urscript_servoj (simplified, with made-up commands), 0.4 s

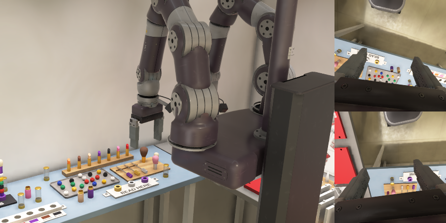R joints -4 7 48 116 0 9 4, 305 -171 243, 0 0 -100, 0 100 0, 94. L joints -21 18 25 118 0 19 21, 340 79 281, 0 0 -100, 0 100 0, 94. Torso joints 882. Base. Camera -725 1142 902, 64 -69 -33, -72 -69 5
right: servoj([-0.0718, 0.1162, 0.8319, 2.0301, 0.0007, 0.1645, 0.0710])
right: rq_move(0)
left: servoj([-0.3727, 0.3102, 0.4353, 2.0672, 0.0009, 0.3300, 0.3720])
left: rq_move(0)
set_torso([0.882])
set_base([0.000, 0.000, 0.0000])

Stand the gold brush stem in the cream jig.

right: servoj([-0.0727, 0.1098, 0.8339, 2.0374, 0.0012, 0.1605, 0.0714])
left: servoj([-0.3752, 0.3039, 0.4370, 2.0743, -0.0004, 0.3265, 0.3755])
set_base([0.100, -0.017, 0.0000])
